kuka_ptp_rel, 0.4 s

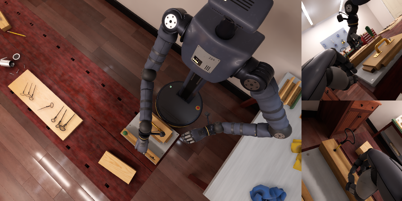R joints 37 1 -44 66 17 -57 13, 611 36 963, 0 0 -100, 88 47 0, 0, tips 17 36 107, 19 54 108, 7 44 68, -10 41 60, -21 41 55. L joints 9 61 -74 104 -100 -39 144, 390 188 951, 57 -35 -74, -63 39 -67, 2, tips 15 -38 124, 21 -55 125, 4 -55 125, -12 -56 121, -28 -58 109. Torso joints 916. Base. Camera 601 64 2089, -21 -17 -96, -65 76 1

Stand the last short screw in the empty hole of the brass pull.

R: PTP_REL {A1 -8.55, A2 2.32, A3 -2.08, A4 14.82, A5 -6.56, A6 -6.16, A7 5.87}
L: PTP_REL {A1 0.06, A2 -0.02, A3 -0.01, A4 -0.08, A5 -0.03, A6 0.04, A7 0.10}
